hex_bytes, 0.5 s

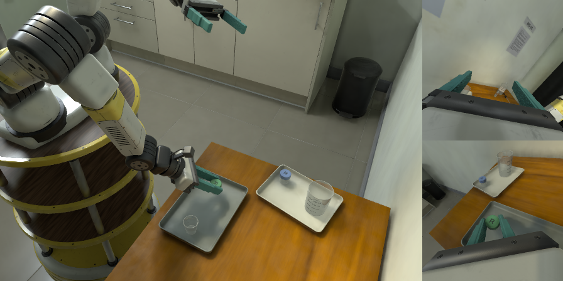R 19 796 651, 73 67 15, 20 0 -98, 33. L 42 415 884, 54 7 -84, -79 -29 -54, 110. Camera 854, 0 69 73, 100 -1 0

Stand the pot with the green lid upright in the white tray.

92A84C8597F97FC80CBB6800800800800800800000
